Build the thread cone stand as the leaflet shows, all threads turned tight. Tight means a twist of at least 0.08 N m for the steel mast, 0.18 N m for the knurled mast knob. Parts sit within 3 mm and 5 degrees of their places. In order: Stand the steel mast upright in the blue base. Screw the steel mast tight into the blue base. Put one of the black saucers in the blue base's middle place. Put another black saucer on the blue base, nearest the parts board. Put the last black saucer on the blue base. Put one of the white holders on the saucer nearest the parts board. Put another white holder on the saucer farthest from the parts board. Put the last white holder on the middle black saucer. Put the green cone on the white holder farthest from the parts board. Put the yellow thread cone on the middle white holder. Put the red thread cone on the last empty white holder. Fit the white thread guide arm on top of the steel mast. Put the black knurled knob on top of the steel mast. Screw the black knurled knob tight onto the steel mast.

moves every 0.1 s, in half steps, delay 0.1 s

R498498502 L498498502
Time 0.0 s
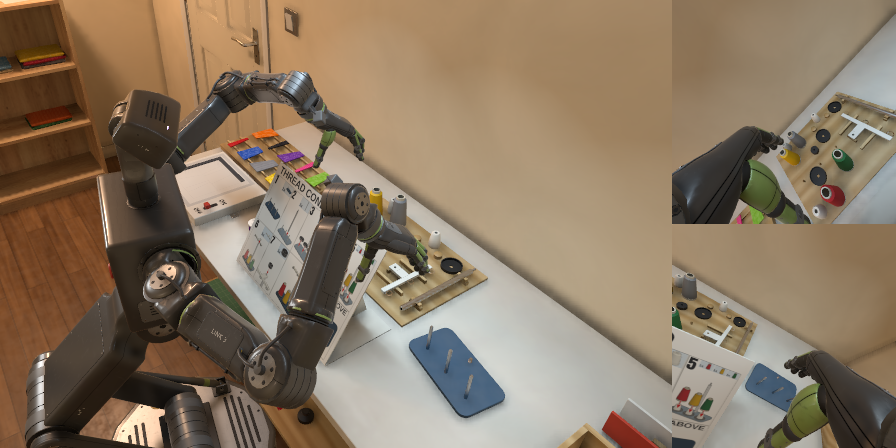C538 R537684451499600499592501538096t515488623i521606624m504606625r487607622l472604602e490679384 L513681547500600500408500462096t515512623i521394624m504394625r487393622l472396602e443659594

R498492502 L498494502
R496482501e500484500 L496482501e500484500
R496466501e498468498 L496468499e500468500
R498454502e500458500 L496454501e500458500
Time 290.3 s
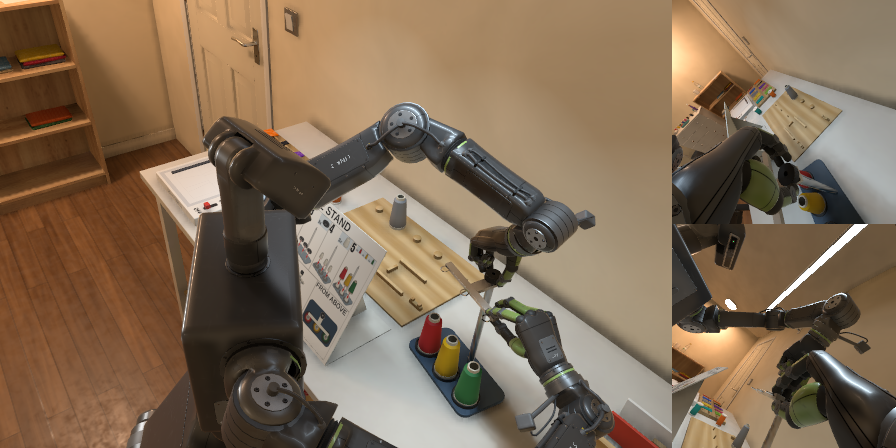C538 R585689427459534584486406531004t515535625i525553626m506554625r490543556l478542551e558683330 L588683449500600500541500409029t515476624i524431625m507432625r490460566l479461560e541622474

L496500502i500504500m500504500
Li500504500m500504500
Li500504500m500505500
Lt500497500i500501500m500501500
Lt501491499i499503499m499503499r500499498l500500498
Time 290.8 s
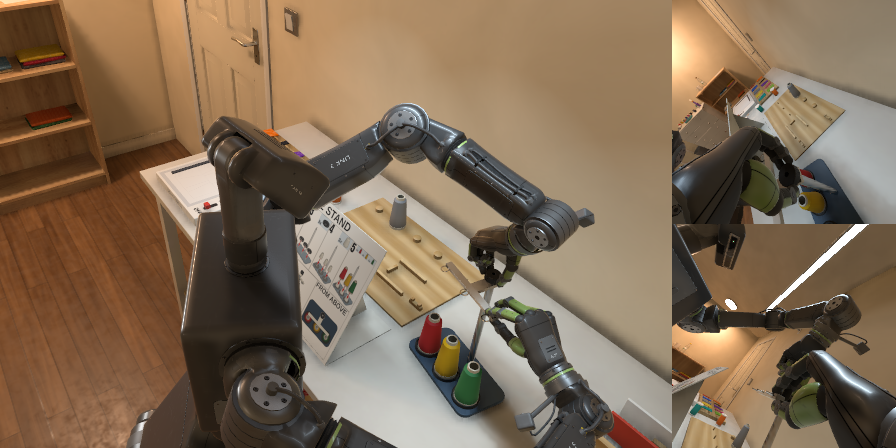C538 R584689427459534584486406531003t516535625i525553626m506553625r490543556l478542551e558683330 L587683449500600500542500409026t515478624i524437625m507437626r490460566l479461560e541622474

L498498499t501485497i499505498m499505497r500500497l501500497
Lt501485497i499507498m499507497r500500497
L497498500500524500500t501485497i499509498m500509497r500500497l501499497
L499498502498554499500r500500497
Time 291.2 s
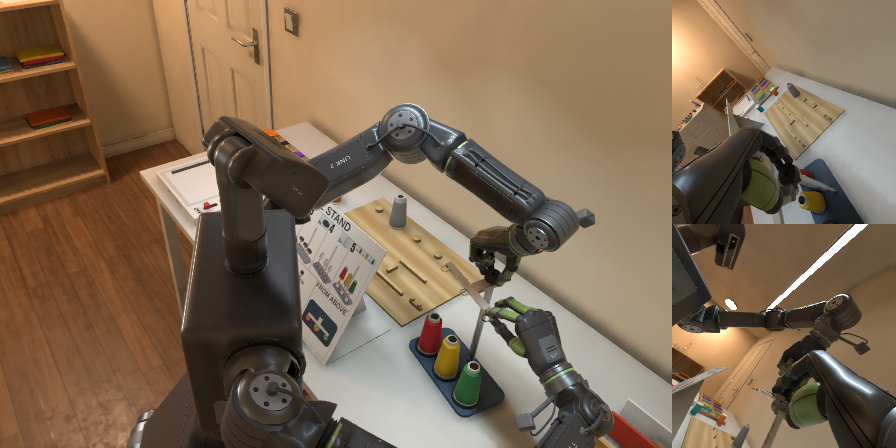C538 R584689427459534584486406531004t516535625i525553626m506553625r490543556l478542551e558683330 L588683449500600500540500408023t515475624i524436625m506437625r490460563l479461557e541622474

L499498502498582499500i499510497m500508497r500500497l500500498e476474535
L499498502498602499500t500485496r500500497l500500498
L500498500498612499500
L500498500498616499500i498508497r500499497l500499498
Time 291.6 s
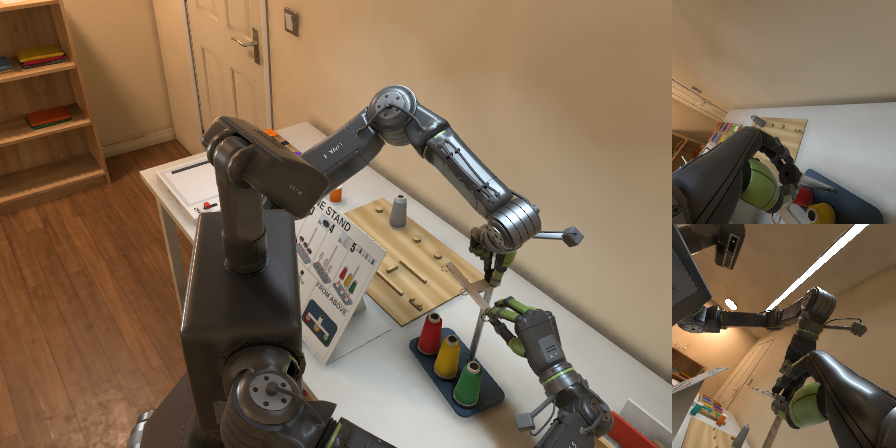C538 R584689427459534584486406531004t516535625i525553626m506553625r490543556l478542551e558683330 L588683449500600500476500403022t516475624i524437625m506438625r490460559l479460554e537617481

L500498500501616498500t500487497m500507498l500499498
L498498499501614498500t499490497i498506498m500505498
L498498499498614499500r499499499l500499499e460536602
L498498499498614499500t499489497i499507498
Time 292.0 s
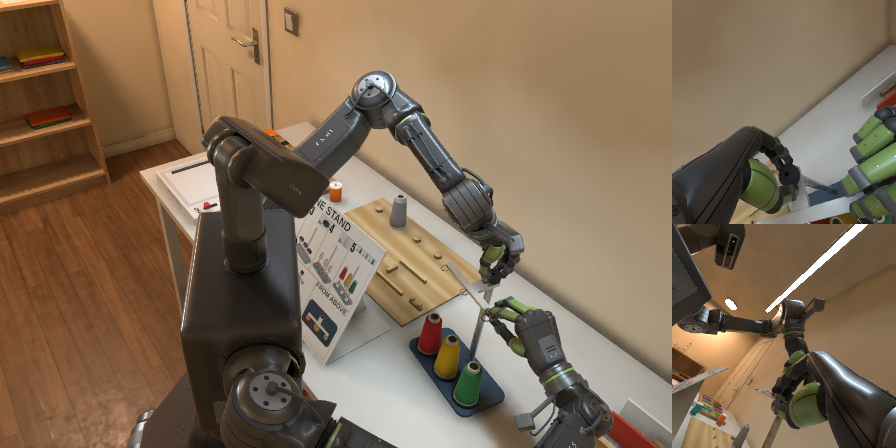C538 R584689427459534584486406531004t516535625i525553626m506553625r490543556l478542551e558683330 L588683449500600500416500446023t516475624i524437625m506438625r491459557l479459552e529619501

L497496500500608500500t499487497i499508498m500506498r499499499
L497496500500600500500t499485497r500498499e475554565
L497498500498592499500i499509497m500507497
L497498500498588499500t499485496m500508497
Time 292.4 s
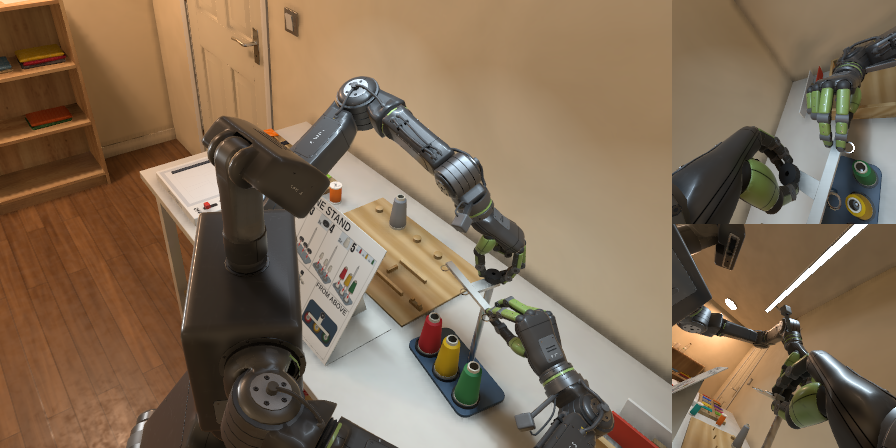C538 R584689427459534584486406531004t516535625i525553626m506553625r490543556l478542551e558683330 L588683448500600501405500532022t516475624i524436625m506438626r490457556l478458551e522629519

L497498500500586500500e513568521
L497498500499588502500e535592508
L497498500500596503500e553608489
L496498502499596502500e554586472
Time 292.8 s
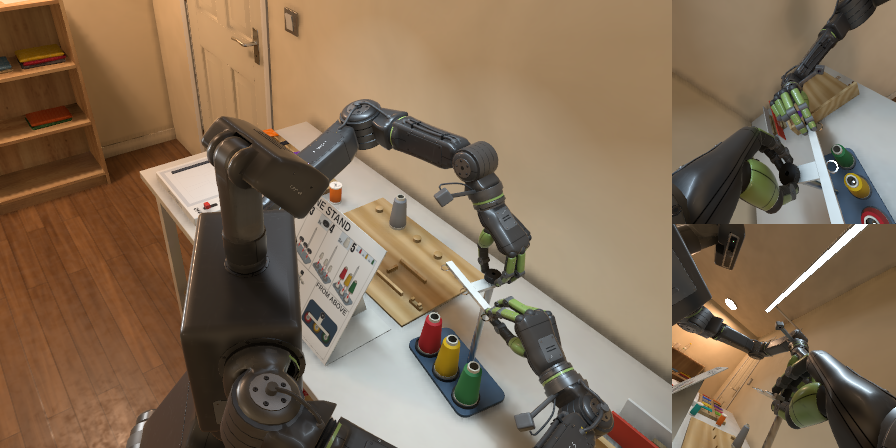C538 R584689427459534584486406531004t516535625i525553626m506553625r490543556l478542551e558683330 L588683448501600501438500578022t516474624i524436625m506438626r490457556l478458551e524644524

L496498502497586503500
L496498502500566503500
L496498502500536503500t497487497i498511497
hold
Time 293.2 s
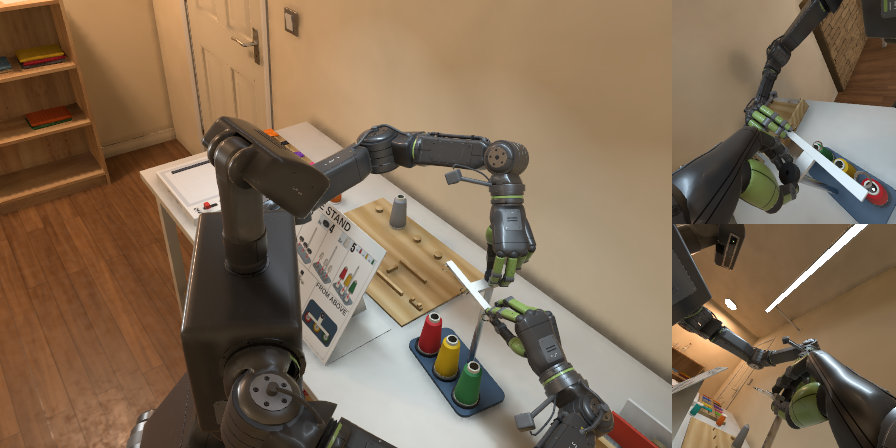C538 R584689427459534584486406531004t516535625i525553626m506553625r490543556l478542551e558683330 L588683448501600500498500600022t516474624i524436625m506437626r490457556l478458551e534656518

hold
hold
R500498500500496500500
R506500499500492500500t499512496m500501500
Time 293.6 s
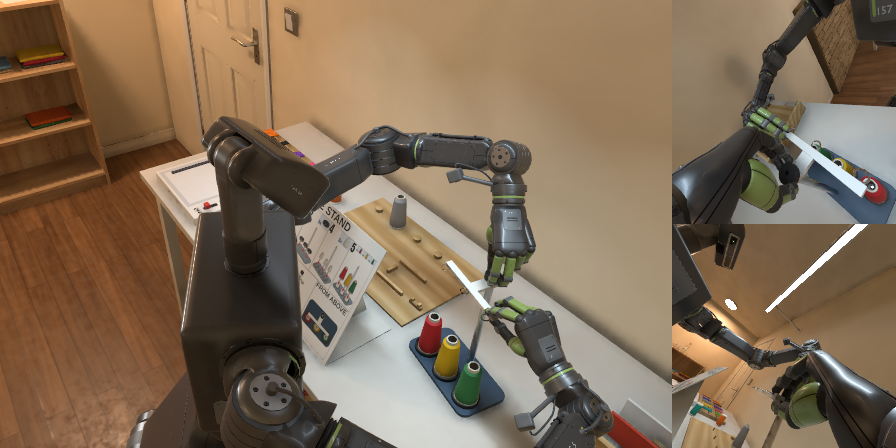C538 R584689427458534584486406531004t516535625i525553626m506553625r490543556l478542551e558683330 L588683448501600499500501600022t515474624i524436626m506437626r490457556l478458551e535657517

R506500499500490497500
R506500499500492497500
hold
R500498500498498499500
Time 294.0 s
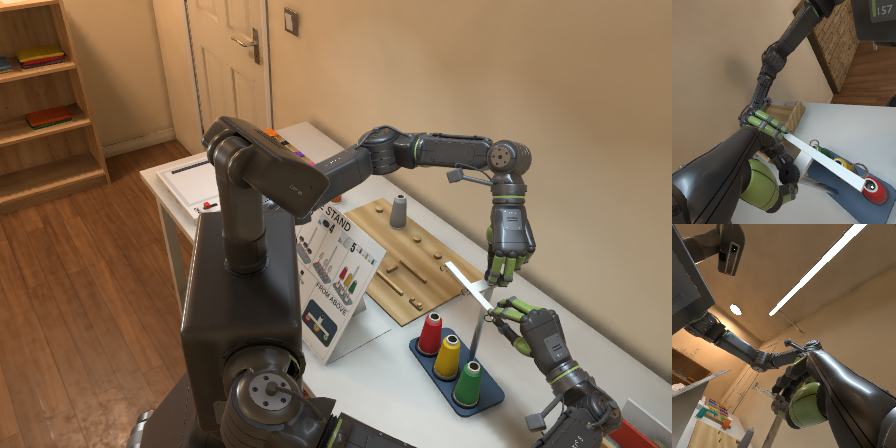C538 R586689427453534582484406529004t516535625i525554626m506554624r490543556l478542551e560683334 L588683448501600499500501600022t515474624i524436626m506437626r490457556l478458551e535657517

hold
hold
L496498502500498503500t499490498i498508498m500507497
L497498500500496503500t500497499i499503499m500502499
L497498500500494503500t500501500i500499500m500499500
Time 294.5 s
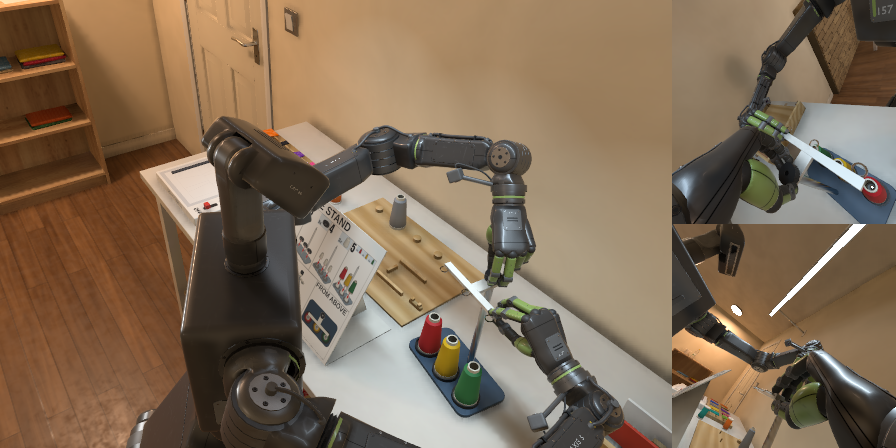C538 R586689427453534581484406530004t516535625i525554626m506554624r490543556l478542551e560683335 L588683448501600499499501600022t515474624i524436626m506437626r490457556l478458551e535657517

L497498500500486503500t500503500i500497500m500497500
L497500500500464503500t500505500i500495500m500495500
L497500500502440501500t500507500i500491499m500490499r500502504l500500503
L497498500502420501500t500503500i500494500m500493500r500501503l500501503e465470530
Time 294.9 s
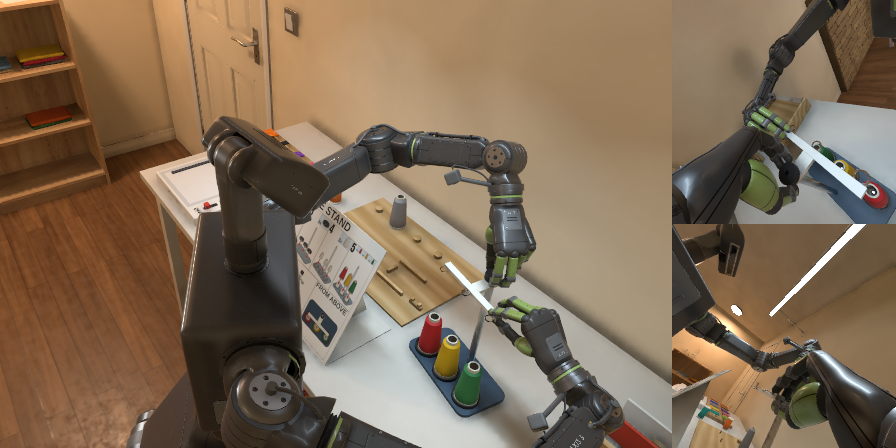C538 R586689426453534581484406530004t516535625i525554626m506554624r490543556l478542551e560683335 L588683448500600500485500599029t515477624i524432626m506433626r490457556l478458551e533656520

L497496500500408500500m500497500r500502506l501502506
L498496499500406500500t500499500r500501504l500501503e473456514
R497500500 L498498499499406502500i500501500r500500504l500500503
L500498500500406500500t500499500r500500502l500500502
